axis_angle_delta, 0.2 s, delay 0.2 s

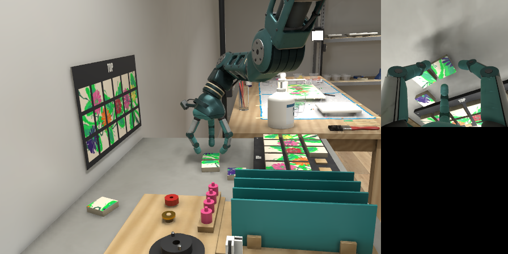R 341 -359 42, 0 0 -100, -83 -56 0, 65, tips 0 -40 152, 36 21 152, -35 20 152. Base. Camera 205 553 366, 20 -94 -27, -98 -19 -5

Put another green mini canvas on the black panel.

position: 0.1 0.1 -1.3; rotation: 0.08 0.36 0.93 0.1; gripper: 6.4; thumb: 0.0 0.0 0.0; index: 0.1 0.0 0.0; middle: 0.0 0.0 0.0
base: 0.0 0.0 0.0
